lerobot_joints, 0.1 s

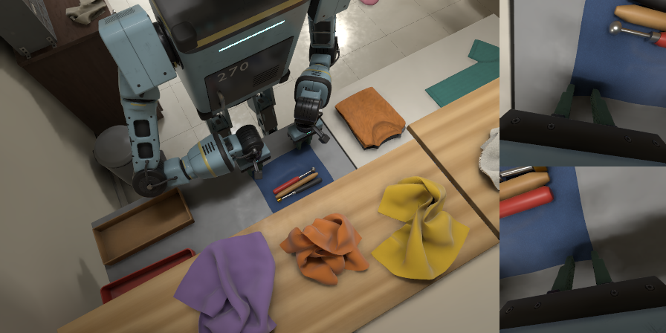R joints 42 29 -81 121 29 -96 85, 240 -81 19, 8 0 -100, -1 -100 0, 30. L joints 5 18 -40 126 6 -105 44, 236 123 19, 9 0 -100, -1 -100 0, 30. Torso joints 498. Base. Camera 610 -234 1045, -35 13 -93, 47 88 -6
{"right_j1.pos": 42.2, "right_j2.pos": 28.8, "right_j3.pos": -81.1, "right_j4.pos": 121.2, "right_j5.pos": 29.4, "right_j6.pos": -95.8, "right_j7.pos": 84.7, "right_grip.pos": 27, "left_j1.pos": 5.3, "left_j2.pos": 17.8, "left_j3.pos": -40.4, "left_j4.pos": 125.6, "left_j5.pos": 5.7, "left_j6.pos": -104.9, "left_j7.pos": 44.3, "left_grip.pos": 27, "t1.pos": 498.4, "forward.pos": 0.0, "left.pos": 0.0, "turn_left.pos": 0.0}

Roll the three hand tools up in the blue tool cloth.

{"right_j1.pos": 42.1, "right_j2.pos": 28.8, "right_j3.pos": -81.2, "right_j4.pos": 120.9, "right_j5.pos": 29.2, "right_j6.pos": -95.5, "right_j7.pos": 84.6, "right_grip.pos": 27, "left_j1.pos": 5.2, "left_j2.pos": 17.9, "left_j3.pos": -40.4, "left_j4.pos": 125.2, "left_j5.pos": 5.6, "left_j6.pos": -104.4, "left_j7.pos": 44.3, "left_grip.pos": 27, "t1.pos": 498.4, "forward.pos": 0.1, "left.pos": 0.0, "turn_left.pos": 0.0}
